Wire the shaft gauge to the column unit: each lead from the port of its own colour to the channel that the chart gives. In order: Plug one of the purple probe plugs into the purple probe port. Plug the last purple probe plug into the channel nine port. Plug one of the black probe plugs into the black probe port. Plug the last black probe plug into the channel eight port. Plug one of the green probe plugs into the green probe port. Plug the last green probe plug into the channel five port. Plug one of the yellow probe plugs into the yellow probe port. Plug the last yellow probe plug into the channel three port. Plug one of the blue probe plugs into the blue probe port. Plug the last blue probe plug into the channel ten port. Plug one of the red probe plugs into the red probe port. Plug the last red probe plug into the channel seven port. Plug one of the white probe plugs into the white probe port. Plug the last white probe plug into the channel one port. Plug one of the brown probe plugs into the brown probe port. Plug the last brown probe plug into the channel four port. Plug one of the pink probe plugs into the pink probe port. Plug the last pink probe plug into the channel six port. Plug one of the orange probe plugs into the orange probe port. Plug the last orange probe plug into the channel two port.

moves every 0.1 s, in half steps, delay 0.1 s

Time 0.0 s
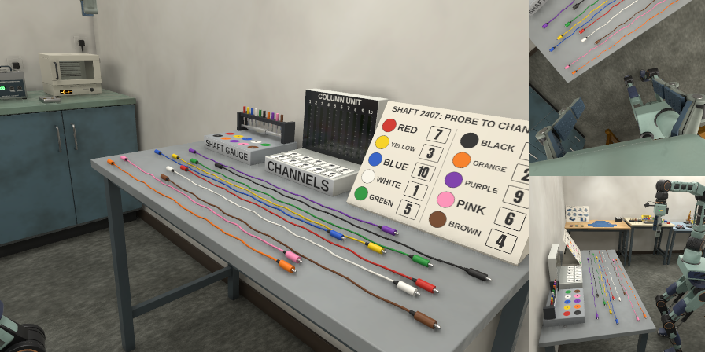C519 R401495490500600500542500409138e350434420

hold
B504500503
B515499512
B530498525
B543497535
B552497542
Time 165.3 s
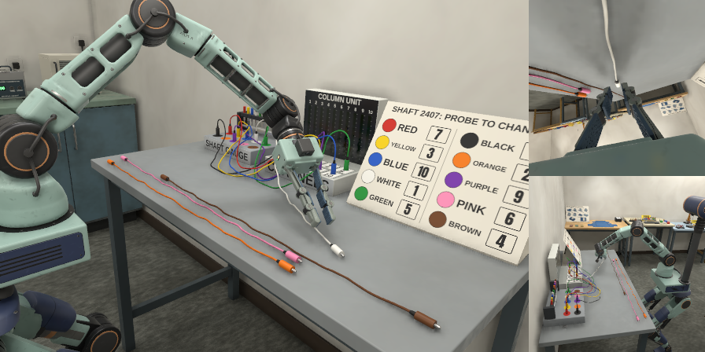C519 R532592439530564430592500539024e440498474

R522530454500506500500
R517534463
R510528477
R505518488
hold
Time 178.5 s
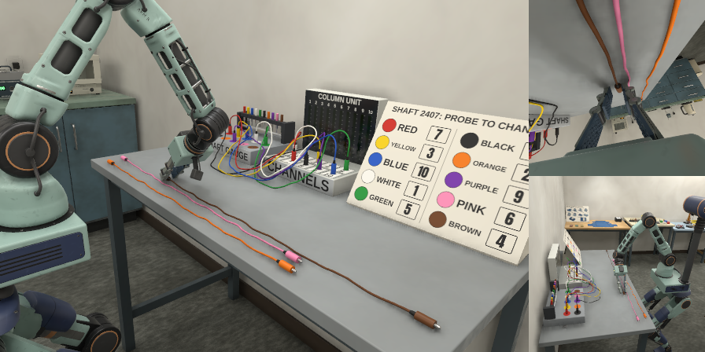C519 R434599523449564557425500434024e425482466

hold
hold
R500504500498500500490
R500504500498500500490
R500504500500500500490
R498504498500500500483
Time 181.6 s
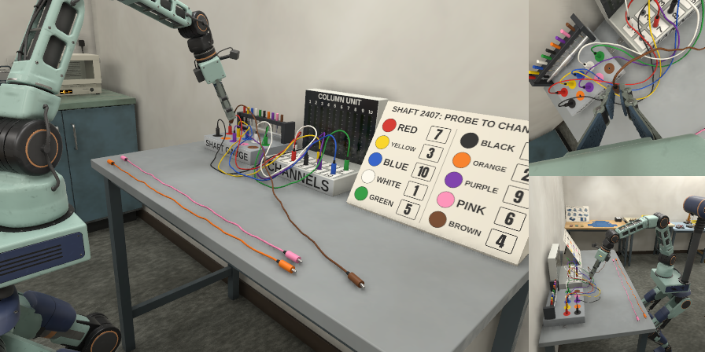C519 R476560563537589526531515406013e402478474

R568548558493476459500
R555570544496484474500
R530578522
R514560505
R504538498500500500500
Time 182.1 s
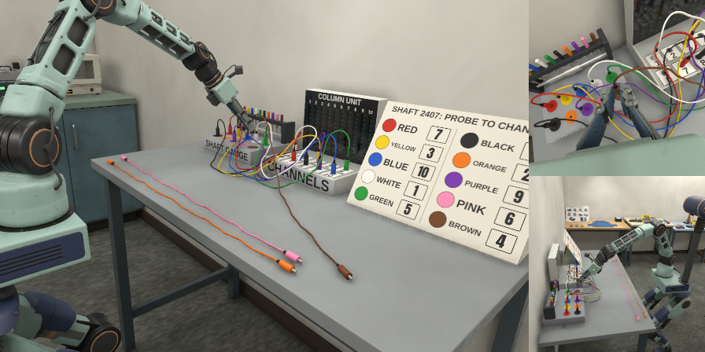C519 R490574576556577531549500413013e403488488

R500516496
R500506496
hold
hold
hold
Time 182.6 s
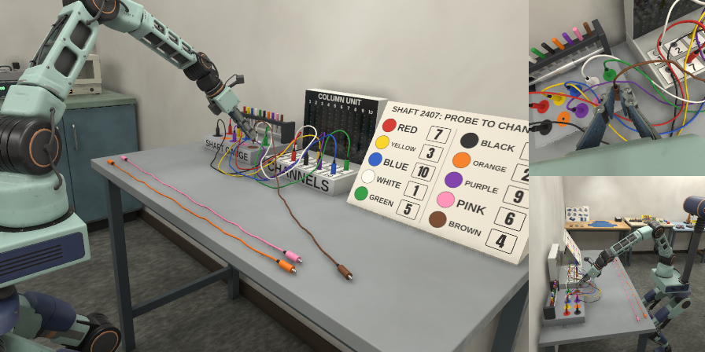C519 R490579575555577531549500413013e403489490

R500506500
R498510502
R498512502
R500512500
R500514500
R500518500
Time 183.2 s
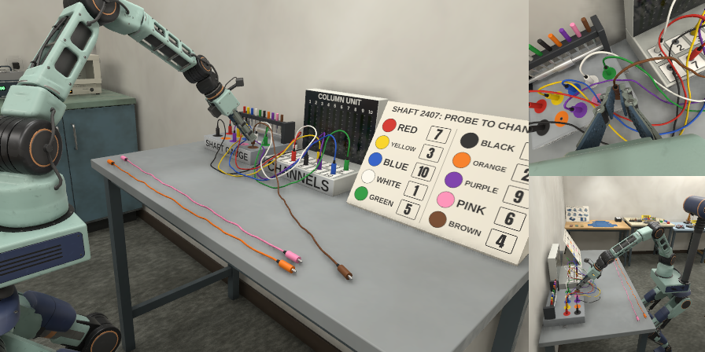C519 R490582575555577531549500413013e403490491

R498524500
R498532498498500502500
R498536496
R498540496496500506500
R496532496
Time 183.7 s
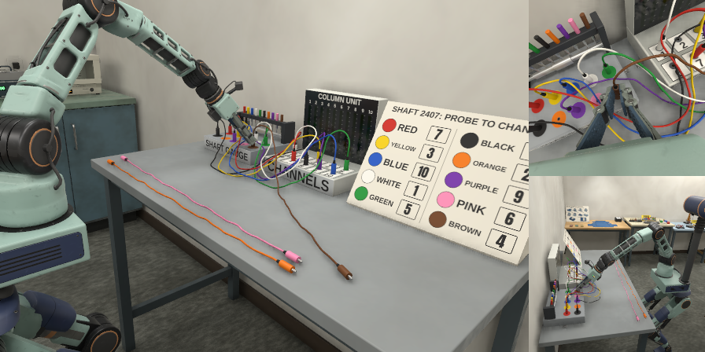C519 R490585576556576533550501413013e402491493

hold
hold
R498532496
R498526496
R498514496496502504500
R500506496
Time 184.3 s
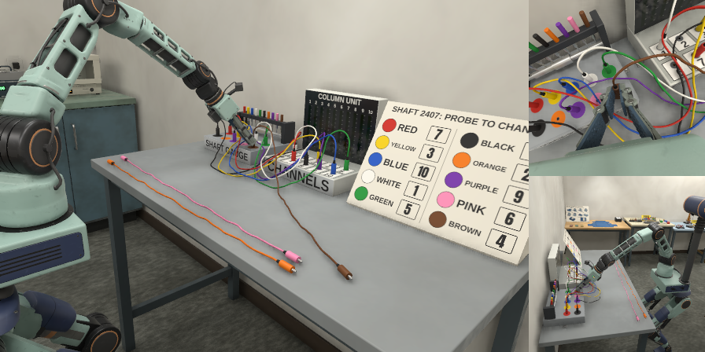C519 R490585576556576533550501413013e402491493

R500500496
R500498496
hold
R500498496500500500511
hold
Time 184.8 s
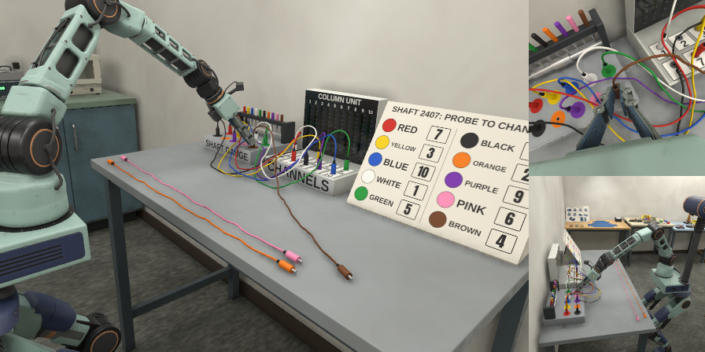C519 R490585576555577532549500413015e403491492

R500498498
hold
R494490498
R485472493
R472446476
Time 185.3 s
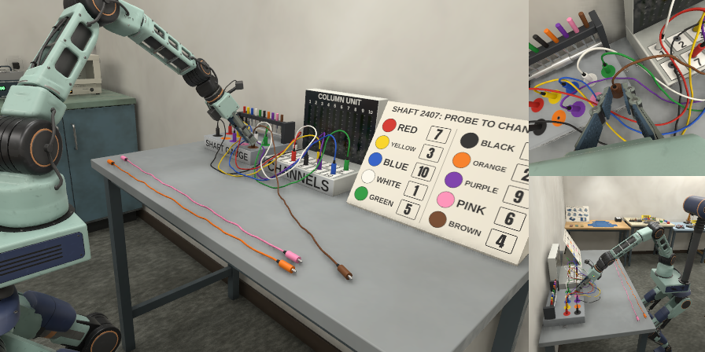C519 R488582575555577532549500413024e402489491

R464422451498500500500
R466416423492496503500
R480428398483490507500
R495448381475484510500
R504464374465478515500
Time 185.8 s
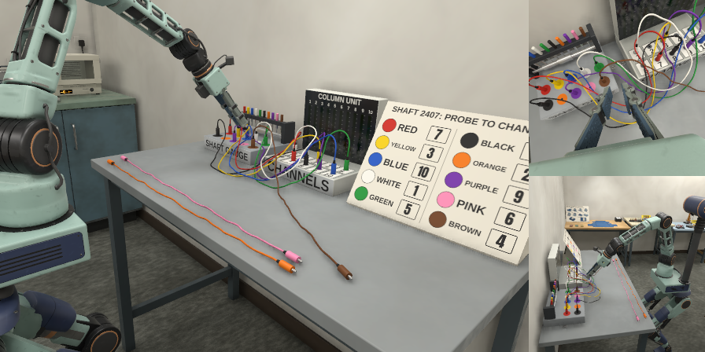C519 R482564556552580528554495416024e398477473

R512478373458474519500
R520484375456470519500
R528488376454470518500
R534494376454470518500e522506500
R540502379454470518500
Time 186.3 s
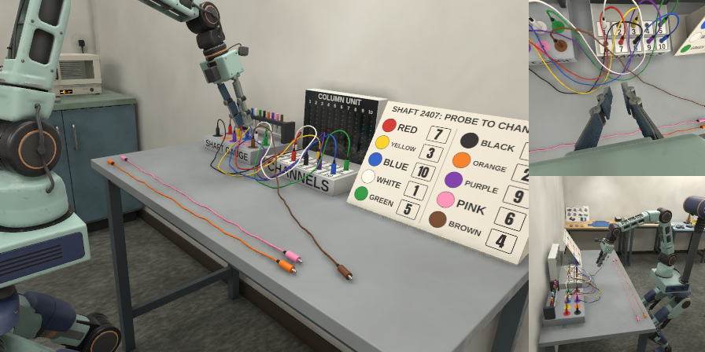C519 R487558522535594506576476439024e403471458

R544506381454470518500
R550510382454470518500
R553514384453470516500
R555516384453470516500
R557516388455470516500
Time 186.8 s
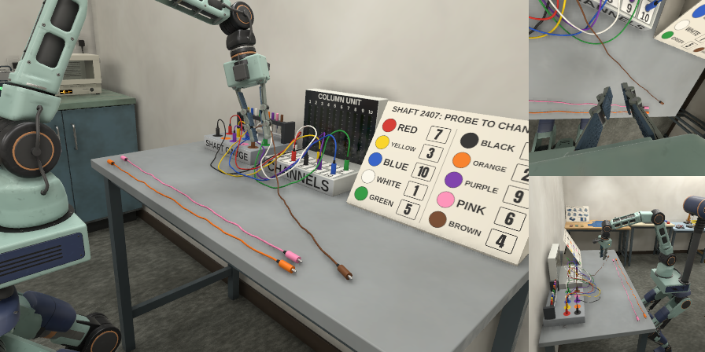C519 R500561490522594474593471476024e412475462

R557516388455470516500
R555518388455470516500
R555518386455468516500
R553518386457470515500
R553524386459472513500
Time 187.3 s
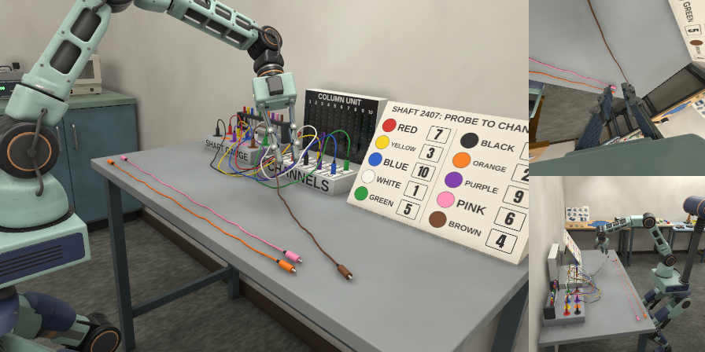C519 R516565459521579443598485514024e424482466

R553534388465474511500
R551548390473480510500
R546564395484488505500
R537576415492494501500
R525580436496496500500
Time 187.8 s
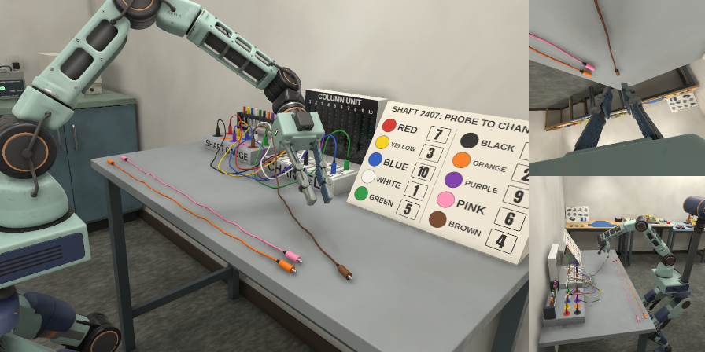C519 R530581427525565428594501533024e438491467

R517568459
R510544481
R503522492
R500508498
hold
